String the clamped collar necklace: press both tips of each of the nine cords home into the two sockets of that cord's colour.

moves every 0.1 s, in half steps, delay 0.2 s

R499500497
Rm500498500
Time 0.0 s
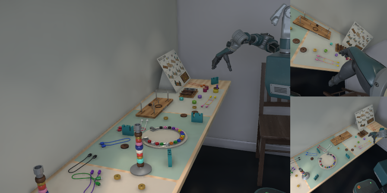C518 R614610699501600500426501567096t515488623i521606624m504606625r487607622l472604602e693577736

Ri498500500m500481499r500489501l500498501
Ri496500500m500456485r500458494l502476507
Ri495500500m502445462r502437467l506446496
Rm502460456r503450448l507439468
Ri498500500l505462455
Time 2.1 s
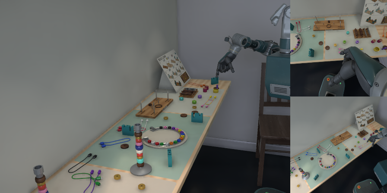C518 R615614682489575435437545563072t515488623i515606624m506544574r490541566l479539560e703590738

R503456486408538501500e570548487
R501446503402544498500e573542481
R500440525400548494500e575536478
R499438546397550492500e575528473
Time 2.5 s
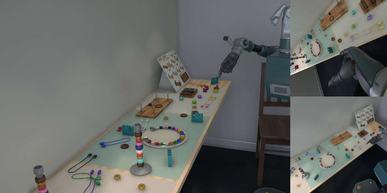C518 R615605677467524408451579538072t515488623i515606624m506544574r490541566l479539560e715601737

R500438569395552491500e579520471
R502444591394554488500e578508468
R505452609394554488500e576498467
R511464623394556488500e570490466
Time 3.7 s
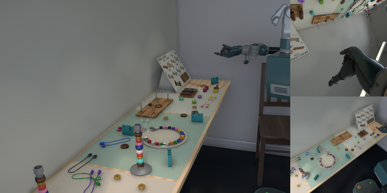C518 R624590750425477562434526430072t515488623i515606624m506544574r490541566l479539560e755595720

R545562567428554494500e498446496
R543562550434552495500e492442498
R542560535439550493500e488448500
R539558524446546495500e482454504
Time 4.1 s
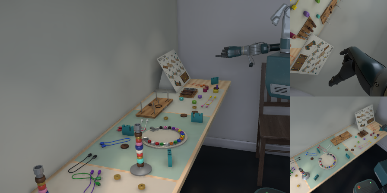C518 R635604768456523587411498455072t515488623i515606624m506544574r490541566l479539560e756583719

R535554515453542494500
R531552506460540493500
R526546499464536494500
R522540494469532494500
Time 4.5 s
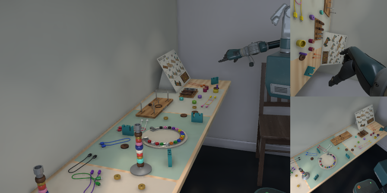C518 R644618773486556582401491489072t515488623i515606624m506544574r490541566l479539560e753573719

R519532490474528492500
R516528488479522493500
R510520490484518496500
R508514491489512499500e491500504
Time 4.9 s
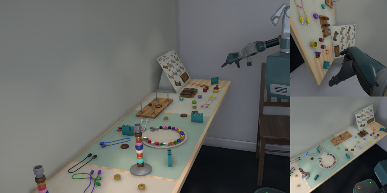C518 R650626772506572569401497513072t515488623i515606624m506544574r490541566l479539560e748566721

R504508493494508499500e498504503
R503502495
hold
hold
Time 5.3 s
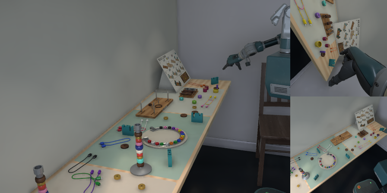C518 R651629771513577563402500521072t515488623i515606624m506544574r490541566l479539560e746565721

hold
hold
hold
R498498495
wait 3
R505502498496498500500t500504501i500496501
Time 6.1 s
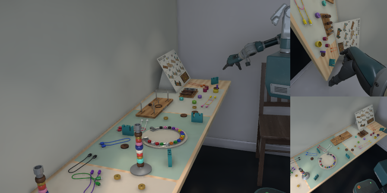C518 R651629770513577563402500521072t515488623i515606624m506544574r490541566l479539560e746564721

R511506497488498500500t500510501i500491501
R517510498480498503500t500511501i500488501
R523514497475496504500t500511500i500487496
R529518498467494506500t500510495i500487489
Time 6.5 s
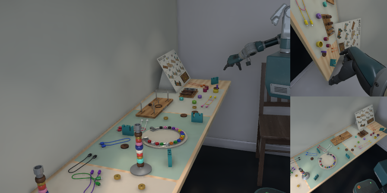C518 R652630770513579560402501520064t515492624i515600625m506544574r490541566l479539560e747564721

R533522498461494508500t500512488i501487483
R538522501458494509500t501512483i501489487e524524490
R538524501457494508500t501510487i501490494
R538526498457492508500t501511493i501490499
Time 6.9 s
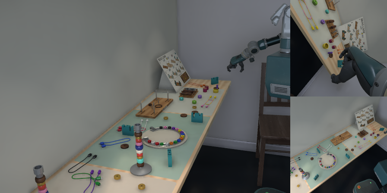C518 R658635770508591541401501517039t515508620i516581614m506544574r490541566l479539560e750563718

R537528496456492505500t501510498i501492500
R538526494456492505500t501511499i501495499
R537524496456494505500t500503500l500500499e503600511
R534522496461494503500t500505497i502490495m500500498r500500498l500500498e498624508
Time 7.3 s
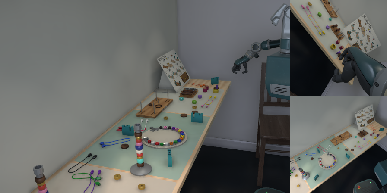C518 R666640769502599511401500512019t517522607i517569608m506544574r490541566l479539560e756577718

R532524495467494502500t500496500i500498500m501500500r500499500l500500499e490616506
R524516495474496501500t500501500m500500501l500500501e483582506
R516510495481498501500t500503500i499498501m500500501r499500500l500500501
R509504496491498500500t501513496i502488495m500500497r500500498l500501498
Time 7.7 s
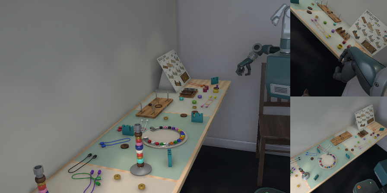C518 R672645768499599483400500507010t517528605i519561605m506543573r490540565l479539559e755598720

R505502496497498498500t500501500i500500501m500500501r500501500l501500500
R502500497498500499500i499505502m500500501r500500501l500500501
hold
Rt500498501
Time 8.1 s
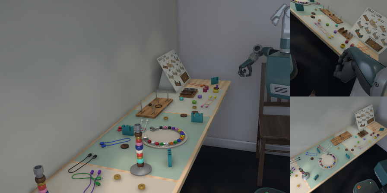C518 R675647767499597474400500505001t518534604i519557605m506543572r490540565l479540558e753605721

hold
hold
B505497504
B514492511
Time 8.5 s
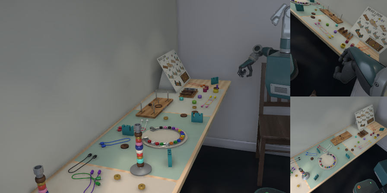C518 R675647767499596473400500506009t517529606i518564608m506543574r490540566l478539560e753605721

B525486520
B536481527
B545477533
B551474538
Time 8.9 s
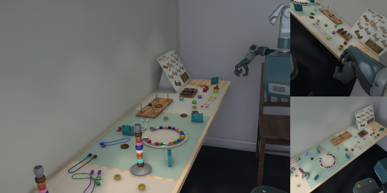C518 R667647774500597474400500502009t517529606i518564608m506543574r490540566l478539560e748605728

B555472543
B558470545
B560470545
B559470544
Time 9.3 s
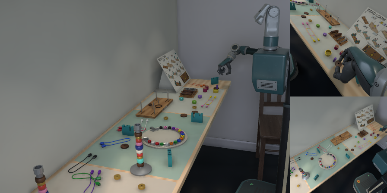C518 R639647793503596474400500491009t517529606i518564608m506543574r490540566l478539560e727605755

B556472542
B550474539
B543478534
B535482527
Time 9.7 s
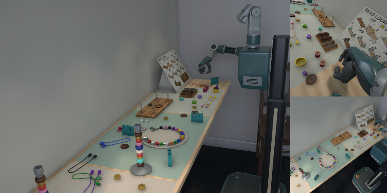C518 R606647811506596474402500478009t517529606i518564608m506543574r490540566l478539560e698605784

B526487519
B515492512
hold
hold
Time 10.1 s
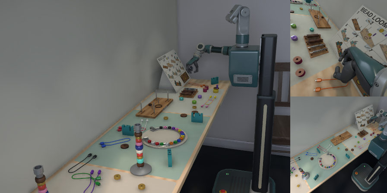C518 R585647819508596475404501471009t517529606i518564608m506543574r490540566l478539560e676604802

hold
hold
hold
hold
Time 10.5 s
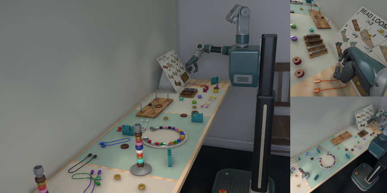C518 R586647818508596475404500471009t517529606i518564608m506543574r490540566l478539560e676604802

hold
hold
hold
R509500500500494500500
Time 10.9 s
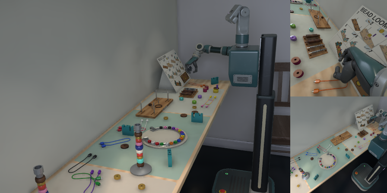C518 R586647819508596475404500471009t517529606i518564608m506543574r490540566l478539560e675605802

R517504503499486502500
R528508507497476501500
R538510510497468498500
R546518512498462496500
R549526511498460496500
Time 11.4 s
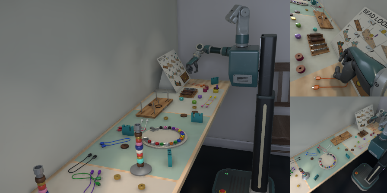C518 R589648820510596475408499462009t517529606i518564608m506543574r490540566l478539560e674607802

R542530510498464496500
R533528507498472499500
R521524503498482499500
R514520499501490498500
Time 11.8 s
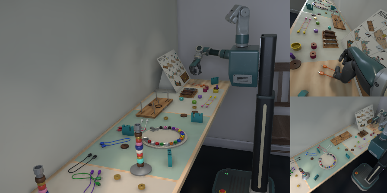C518 R598653823518595476421500439009t517529606i518564608m506543574r490540566l478539560e670612802

R505512498501496498500
R504506498
hold
hold
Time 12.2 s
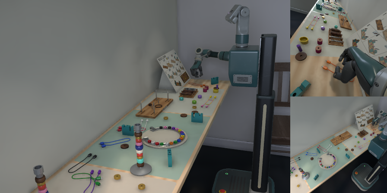C518 R601657824521595477427500432009t517529606i518564608m506543574r490540566l478539560e668614802

hold
hold
R502500492
R506502485500504500500
R509506480502506501500
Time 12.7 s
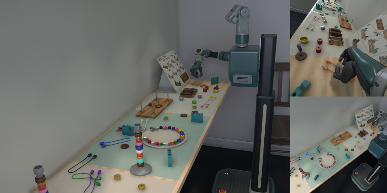C518 R601657824521595477427500432009t517529606i518564608m506543574r490540566l478539560e668614802

R510512478502506501500
R508518482500504500500
R506524485500504500500
R502526492
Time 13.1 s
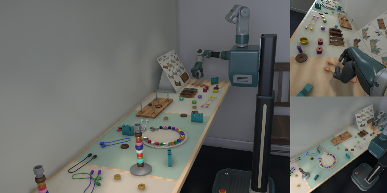C518 R602659821520595477425500434009t517529606i518564608m506543574r490540566l478539560e673611801

R503526495
R500522496
R502516497
R501508498
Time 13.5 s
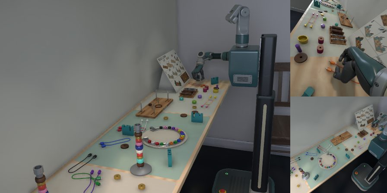C518 R603664820520595477424500435009t517529606i518564608m506543574r490540566l478539560e674612801

hold
hold
hold
R500500496
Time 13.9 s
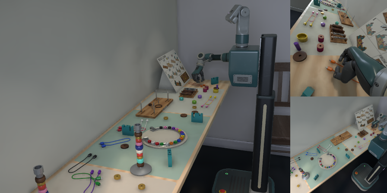C518 R603667820520595477424500435009t517529606i518564608m506543574r490540566l478539560e674614801

R500504496
R498506495
R498508495
R497508494
R498508495
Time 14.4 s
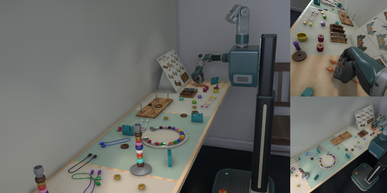C518 R603668819520595477424500435009t517529606i518564608m506543574r490540566l478539560e674614801

R498508495
R498508495
R498508495
R498508495
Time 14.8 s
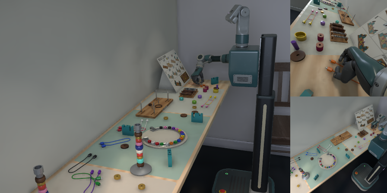C518 R602670819520595477424500435009t517529606i518564608m506543574r490540566l478539560e673615800

R498508495
R497508494
R497506494
R498508495
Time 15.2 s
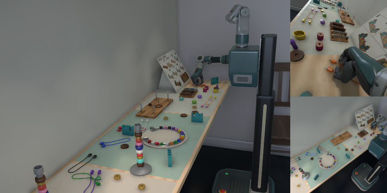C518 R601672818520595477424500435009t517529606i518564608m506543574r490540566l478539560e673617800

R498508495
R498508495
R498508495
R498508495
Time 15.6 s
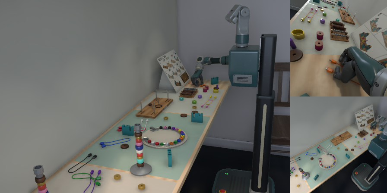C518 R601674817520595477424500435009t517529606i518564608m506543574r490540566l478539560e672618800

R502498497
hold
R501498498
hold
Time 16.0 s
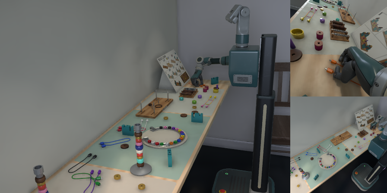C518 R601675817520595477424500435009t518529606i518564608m506543574r490540566l478539560e672619800

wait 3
R501500498t500505500i501495500
R501502498
Ri501495500
Ri500495500
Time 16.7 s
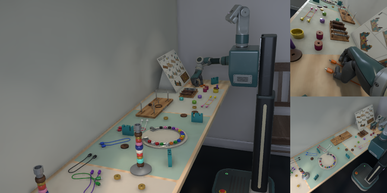C518 R600675817520595477424500435008t518530606i518563608m506543574r490540566l478539560e672619800

Ri500495500
Rt499502500i500495500
Rt500503500i501495500
Rt500503501i501495500
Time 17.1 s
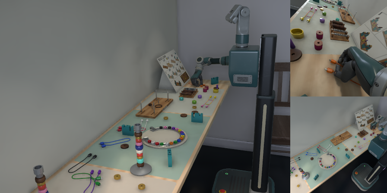C518 R600675817520595477424500435001t518534606i519556608m506543574r490540566l478539560e672619800

Rt500503500i501495499
Rt499503500i500496499
Rt499504500i500496499
hold
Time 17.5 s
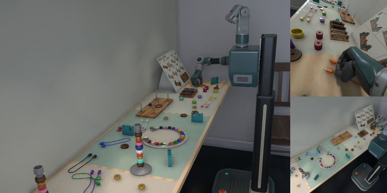C518 R600675817520595477424500435000t518537606i520551608m506543574r490540566l478539560e672619800

R502500497t500500499i500499499
R502496497t501510494i502490493m500500499r500501498l501500498
R502490497t503520487i505482485m500500497r500500497
R504474498502500501500t503522485i505480483m500500497r500500497l501500497
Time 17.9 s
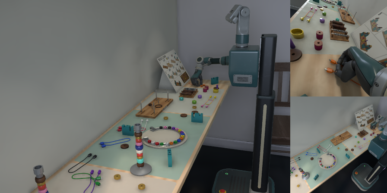C518 R600675817520595477424500435000t518537606i519551608m506543574r490540566l478539560e672619800

R505462498504500505500t502518489i504483487m500500497r500500497
R507448499508500507500t501514492i503487490m500500497r500500497l501500497
R507440499509500508500t501512494i502488492m500500497r500500497
R507440499511500509500i503488492m500500497r500500497l500500498e528424507
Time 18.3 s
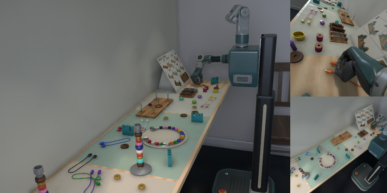C518 R601669818518596479424500435000t518539606i519550608m506543570r490540562l479539557e674616800

R505450498509500508500m500500497r500501497l500500498e526428503
R504456498509500508500t502513493i503488491m500500497l500500498e520472497
R505458496507500508500m500500497r500501498l500501498
R510438499512500511500r500501498
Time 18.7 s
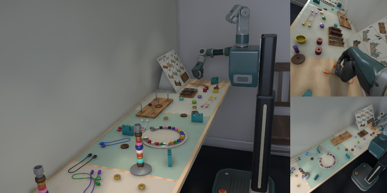C518 R601658818513598486424500435000t517539606i519550608m506543566r490540559l479540554e679602801

R513406501521500516500m500501498l500501499
R518380501528502523500t502515491i503485489r500501499l500501499
R518368501532502525500t503518489i504483487m500501499
R516366500535502527500t503520486i505482484r499501499l500501499
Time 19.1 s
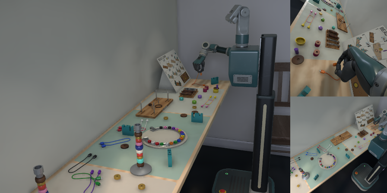C518 R603643819503600497424500435000t517539606i519550608m506544563r490541557l478541552e684610798

R514368499535504527500t503522484i505480482r499501499
R513378493534508526500t504524482i506478480
R509390489532512525500t504525481i506477479
R504404484529518521500r500501500
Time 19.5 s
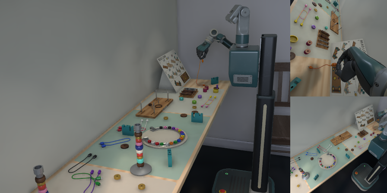C518 R605616821483596521422500437000t518539606i519550608m507545563r490542556l478542551e686616796

R500414479525524517500
R497424473523528513500t503522485i505480483m500501499r500501499
R493436468521532512500t503518488i504483486m500501498r500501498l500501499
R488448464518538508500t502514492i503487490
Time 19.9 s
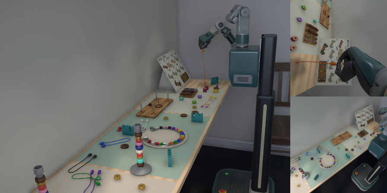C518 R605597819475587543414500449000t518539606i519549608m507545563r490543556l478542551e684616796

R484458459513544505500t502513492
R480468454510548503500m500500501r500500501l501499500
R477476450506552501500i503487490l501499501
R478482449506552501500t502515491i503486489
